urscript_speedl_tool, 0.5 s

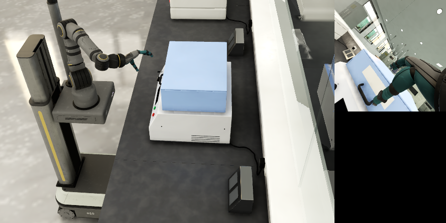R -170 1128 1604, 59 77 26, 69 -64 32, 81, tips 13 -11 103, 18 88 105, 3 89 105. Camera 1489, -3 67 74, 100 5 0

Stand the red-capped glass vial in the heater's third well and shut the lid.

halt
